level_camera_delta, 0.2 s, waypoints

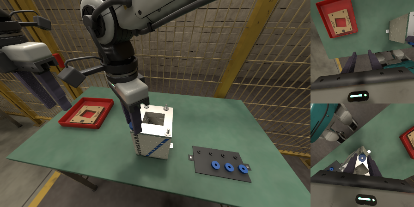R -68 267 206, 0 100 0, -60 0 80, 40. L -300 211 239, 0 100 0, 99 0 -16, 46. Base. Head 1 41. Camera 473, 0 65 76, 100 0 0

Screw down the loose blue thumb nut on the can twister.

R500500500500442500500 L500500500500500500500 B500500500 E501500
